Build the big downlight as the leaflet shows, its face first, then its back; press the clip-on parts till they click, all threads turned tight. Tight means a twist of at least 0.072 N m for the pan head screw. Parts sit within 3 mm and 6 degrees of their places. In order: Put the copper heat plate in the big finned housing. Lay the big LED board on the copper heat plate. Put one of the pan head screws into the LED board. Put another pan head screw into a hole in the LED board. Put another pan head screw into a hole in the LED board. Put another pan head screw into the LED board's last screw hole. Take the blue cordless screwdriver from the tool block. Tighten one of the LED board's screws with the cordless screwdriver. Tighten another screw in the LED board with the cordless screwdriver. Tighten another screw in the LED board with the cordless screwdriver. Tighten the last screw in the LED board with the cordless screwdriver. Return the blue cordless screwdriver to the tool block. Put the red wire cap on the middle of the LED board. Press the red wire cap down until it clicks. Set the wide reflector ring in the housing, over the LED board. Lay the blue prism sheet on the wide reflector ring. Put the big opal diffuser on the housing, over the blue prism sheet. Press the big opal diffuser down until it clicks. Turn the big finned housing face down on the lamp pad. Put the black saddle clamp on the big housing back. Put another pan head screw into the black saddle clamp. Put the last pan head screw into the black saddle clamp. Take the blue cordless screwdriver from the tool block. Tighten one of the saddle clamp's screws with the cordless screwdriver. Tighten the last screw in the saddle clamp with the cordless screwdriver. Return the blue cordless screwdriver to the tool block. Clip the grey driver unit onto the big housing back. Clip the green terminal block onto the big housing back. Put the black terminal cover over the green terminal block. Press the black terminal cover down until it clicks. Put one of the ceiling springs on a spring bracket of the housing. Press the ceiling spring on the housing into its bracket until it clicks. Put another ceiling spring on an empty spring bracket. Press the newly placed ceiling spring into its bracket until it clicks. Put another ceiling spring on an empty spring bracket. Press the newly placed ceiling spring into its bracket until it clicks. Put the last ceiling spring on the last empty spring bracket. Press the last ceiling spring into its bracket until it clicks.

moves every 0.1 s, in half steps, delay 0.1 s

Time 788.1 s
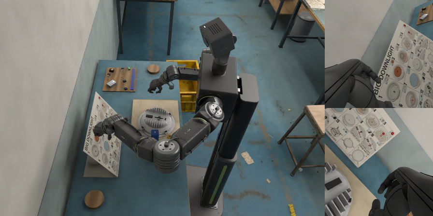C546 R499796571497600509401498490006t515526590i515553592m506536562r492534555l482533550e590772598 L440763454501600500579499439025t513487605i513435605m505464563r492466555l482467550e510701388

R472406602489474494500e468356637
R472410596489478494500e475380593
R473418583490480496500 L501500499500500500500
R479434564492484497500
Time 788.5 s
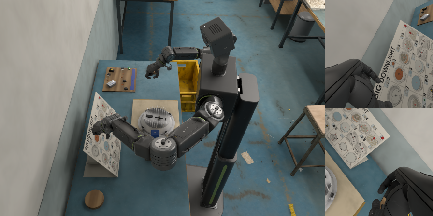C546 R494781587499600503403500476006t515526590i515553592m506536562r492534555l482533550e586751617 L439764455500600500579500439025t513487605i513435605m505464563r492466555l482467550e509701389

R486452545493488499500
R493472527
hold
hold
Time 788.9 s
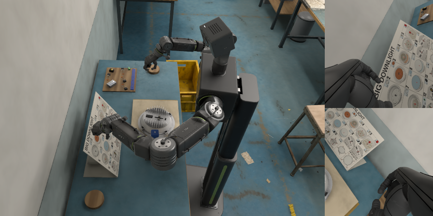C546 R492775593500600499404500471006t515526590i515553592m506536562r492534555l482533550e584747619 L439764455500600500579500439025t513487605i513435605m505464563r492466555l482467550e509701389

hold
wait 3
R503500497
R503498494
hold
